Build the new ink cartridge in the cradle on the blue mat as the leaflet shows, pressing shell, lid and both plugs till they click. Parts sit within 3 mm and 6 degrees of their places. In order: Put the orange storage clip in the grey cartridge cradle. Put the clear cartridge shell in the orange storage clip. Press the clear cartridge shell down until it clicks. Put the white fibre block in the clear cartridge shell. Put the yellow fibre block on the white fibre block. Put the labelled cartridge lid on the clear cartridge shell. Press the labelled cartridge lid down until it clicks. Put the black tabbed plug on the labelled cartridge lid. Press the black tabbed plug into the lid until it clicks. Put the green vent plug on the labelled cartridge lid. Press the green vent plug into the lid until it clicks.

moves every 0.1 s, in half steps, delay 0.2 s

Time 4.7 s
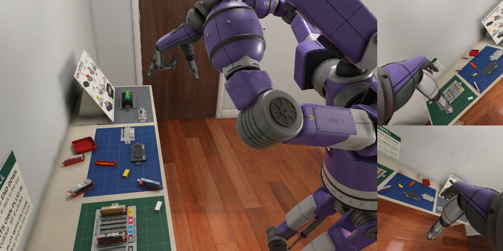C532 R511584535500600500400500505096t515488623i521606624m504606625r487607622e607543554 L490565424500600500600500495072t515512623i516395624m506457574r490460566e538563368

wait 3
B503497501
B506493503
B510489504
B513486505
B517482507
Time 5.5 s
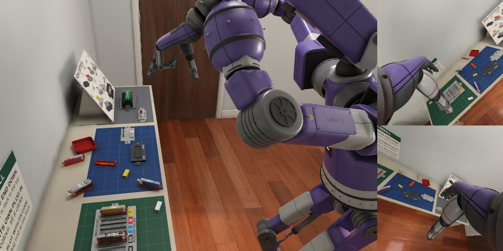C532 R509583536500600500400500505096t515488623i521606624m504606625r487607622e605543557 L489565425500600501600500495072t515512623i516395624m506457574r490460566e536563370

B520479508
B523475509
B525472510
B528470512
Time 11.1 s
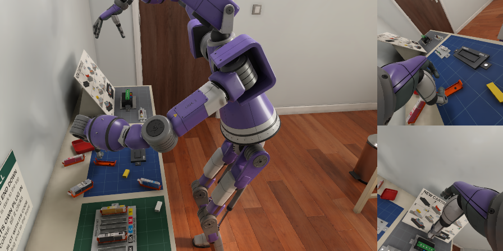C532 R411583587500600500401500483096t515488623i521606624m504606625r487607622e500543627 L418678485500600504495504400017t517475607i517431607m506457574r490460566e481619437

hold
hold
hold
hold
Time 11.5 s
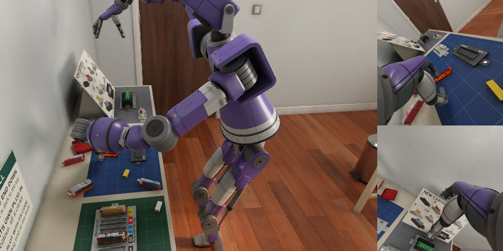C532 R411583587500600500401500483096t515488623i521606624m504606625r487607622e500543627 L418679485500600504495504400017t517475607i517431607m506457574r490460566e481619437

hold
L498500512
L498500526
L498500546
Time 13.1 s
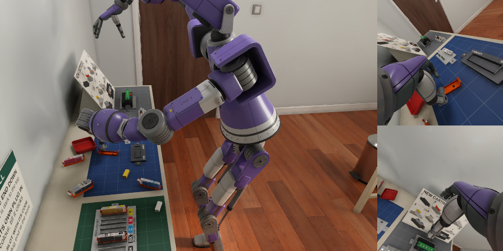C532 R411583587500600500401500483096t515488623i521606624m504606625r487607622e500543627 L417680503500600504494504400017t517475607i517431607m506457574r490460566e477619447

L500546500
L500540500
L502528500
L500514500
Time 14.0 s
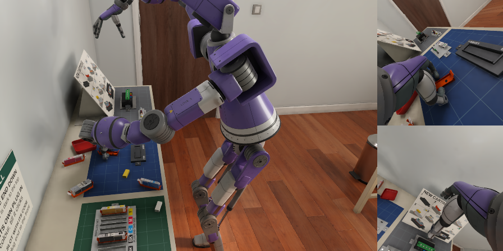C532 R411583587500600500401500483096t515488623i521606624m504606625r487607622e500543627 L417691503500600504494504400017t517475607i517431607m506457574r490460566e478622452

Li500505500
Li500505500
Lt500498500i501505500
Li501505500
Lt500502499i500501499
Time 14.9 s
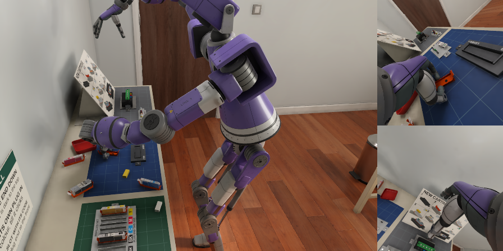C532 R411584587500600500401500483096t515488623i521606624m504606625r487607622e500543627 L417691503500600504494504400010t517472606i518437607m506457573r490460565e478622452

L504452499500506500500m500500497r500500497
L510438500500512500500m500500497
L522444502500526500500m500500497r500499498
L534462502500540500500i501504498m500499498
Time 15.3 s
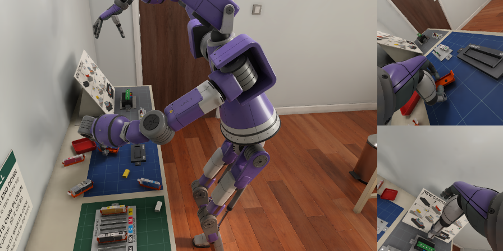C532 R411584587500600500401500483096t515488623i521606624m504606625r487607622e500543627 L418684503500600503491503400008t517470606i518437608m506457569r490460561e477620448

L544482504500552500500e487484506
L550494505500562498500e485486514
L554498503500568498500e488490522
L560502504500574498500
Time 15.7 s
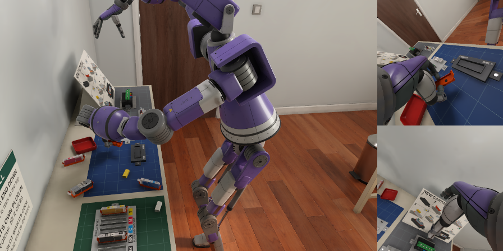C532 R411583587500600500401500483096t515488623i521606624m504606625r487607622e500543627 L426677503500600503461503408009t517470606i518437608m506456567r490459560e475617448

L560498504500574500500
L560502506498572500500
L556500506498566500500
L548502504498558498500
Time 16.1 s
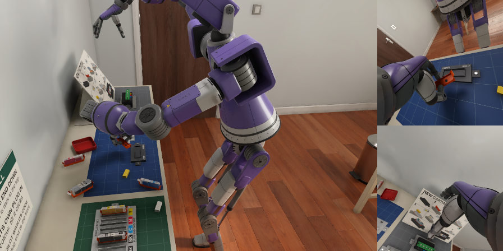C532 R411584587500600500401500483096t515488623i521606624m504606625r487607622e500543627 L438677504502600503420503440009t517470606i518437608m506456567r490459560e474617452

L540516503500548498500
L530532501500536498500
L518536501500522500500
L506530501
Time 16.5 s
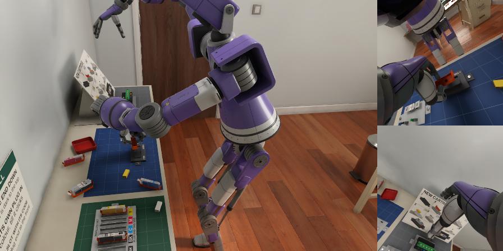C532 R411583587500600500401500483096t515488623i521606624m504606625r487607622e500543627 L448679505503600501403503476009t517470606i518437608m506456567r490459560e474618456

L502518500498502500500
hold
L500500500500500500500
hold
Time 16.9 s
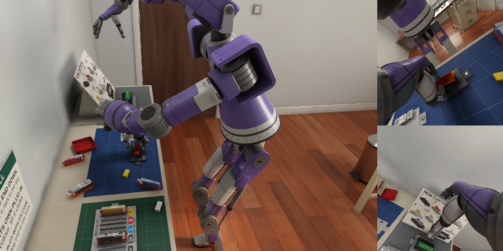C532 R411583587500600500401500483096t515488623i521606624m504606625r487607622e500543627 L450684505504600500402504483009t517470606i518437608m506456567r490459560e475620458

hold
L500502500498498502500
L500504500498496502500
L500508500496494501500
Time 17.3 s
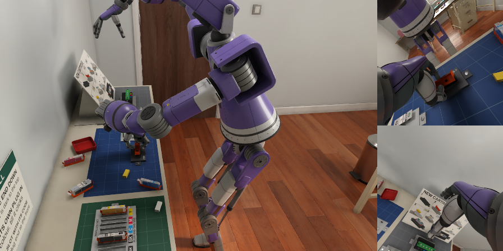C532 R411583587500600500401500483096t515488623i521606624m504606625r487607622e500543627 L449684505503600501402503482009t517470606i518437608m506456567r490459560e475620458

L498510500496494501500
L500510502
L500510500500500502500
hold
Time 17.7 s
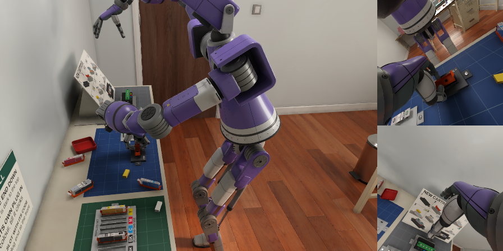C532 R411583587500600500401500483096t515488623i521606624m504606625r487607622e500543627 L449686505502600498402502479009t517470606i518437608m506456567r490459560e475620458

hold
hold
Lt500499499i500502499
Lt501500500i500501500
Lt500501500i500499500
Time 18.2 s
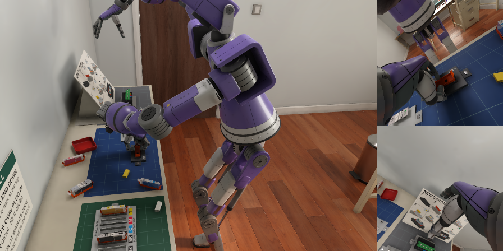C532 R411583587500600500401500483096t515488623i521606624m504606625r487607622e500543627 L449687505502600498402501479009t517470606i518437608m506456567r490459560e475621458

Lt500502500i500498500
Lt499503500i500497499
Lt500503500i500497500
Lt499503500i499496500m500500502r500500502
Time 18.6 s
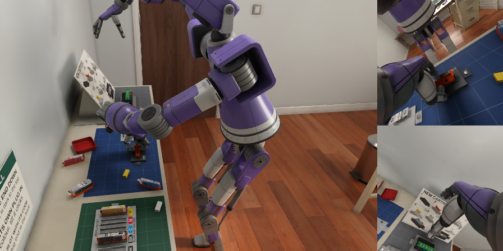C532 R411583587500600500401500483096t515488623i521606624m504606625r487607622e500543627 L449687505502600498402501479012t518472606i518435608m506456567r490459560e475621458

Lm500501505r500501504
Lm500500505r500501505
Lm500500505r500501504
L500494500m500500503e495492495
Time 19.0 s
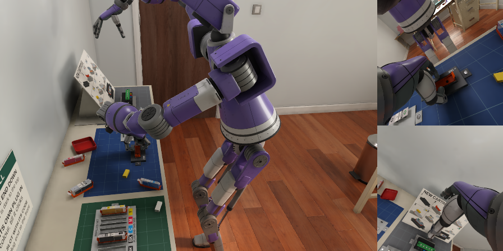C532 R411583587500600500401500483096t515488623i521606624m504606625r487607622e500543627 L449687505502600498402501479016t517475606i517431608m506456570r490459562e475621458

L500480500
L499466496500496500500r500500501
L502456490500490500500m500500501
L502460478500482500500
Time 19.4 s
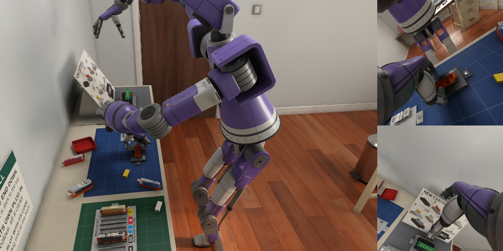C532 R411584587500600500401500483096t515488623i521606624m504606625r487607622e500543627 L449683504502600498402501478016t517475606i517431608m506456574r490460565e474619456

L500472464500468500500
L501490447500456498500
L501498437502448498500
L502500427502438498500
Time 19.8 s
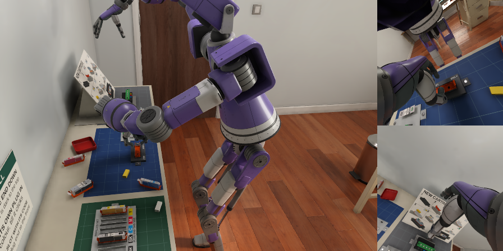C532 R411584587500600500401500483096t515488623i521606624m504606625r487607622e500543627 L449677499501600498408501462016t517475606i517431608m506456574r490460566e478619444

L502500419502432500500e560502401
L502500417500430500500
L502500417500428500500
L502502415502428500500
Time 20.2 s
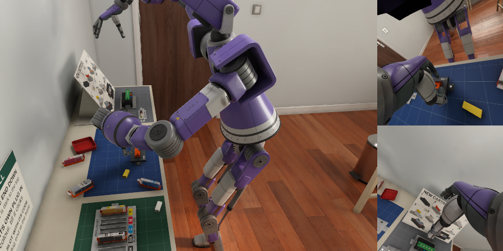C532 R411583587500600500401500483096t515488623i521606624m504606625r487607622e500543627 L450677483502600500434502425016t517475606i517431608m506456574r490460566e490620424

L502500415502428500500
L503500413502426500500
L503500413502426500500
L503500413500428500500e583466443
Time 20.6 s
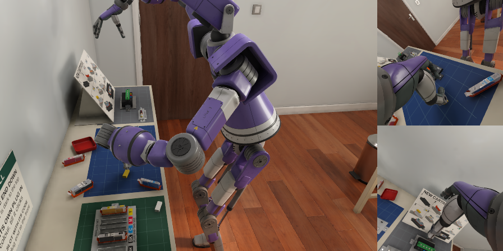C532 R411584587500600500401500483096t515488623i521606624m504606625r487607622e500543627 L450677466502600502481502402016t517475606i517431608m506456574r490460566e508618408

L504500417500430500500e575462452
L504502417500428500500e574460458
L503502413502426502500
L503500413502426502500
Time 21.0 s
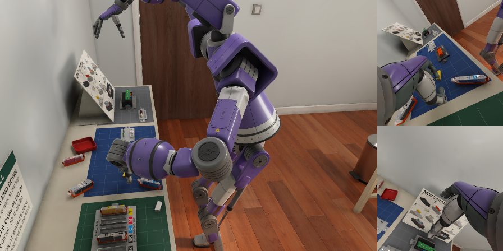C532 R411584587500600500401500483096t515488623i521606624m504606625r487607622e500543627 L451677445501600503540502408016t517475606i517431608m506456574r490460566e524611397

L502500415500428502500
L502500417500428500500
L501500415500428500500
L502500417500428500500
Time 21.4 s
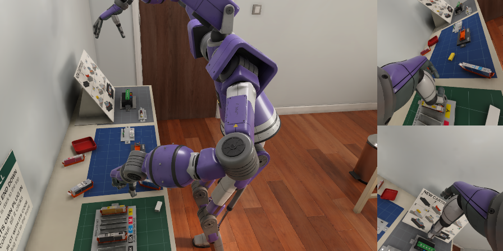C532 R411583587500600500401500483096t515488623i521606624m504606625r487607622e500543627 L451677429498600503577503437016t517475606i517431608m506456574r490460566e536601392

L502500415500426502500
L502500417500426502500
L502500417500426500500
L501500415500426500500
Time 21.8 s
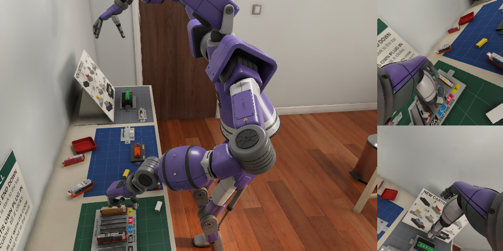C532 R411583587500600500401500483096t515488623i521606624m504606625r487607622e500543627 L452677411496600502599504484016t517475606i517431608m506456574r490460566e542596390

L501500413498426502500
L502502415498426502500
L502502415500424500500
L502502415500424500500
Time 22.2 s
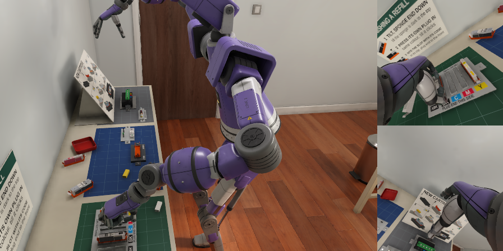C532 R411584587500600500401500483096t515488623i521606624m504606625r487607622e500543627 L452677394496600499593504536016t517475606i517431608m506456574r490460566e544597391

L501500415498426500500
L502500417498426498500e470534511
L502502419500428498500
L501502425500434498500
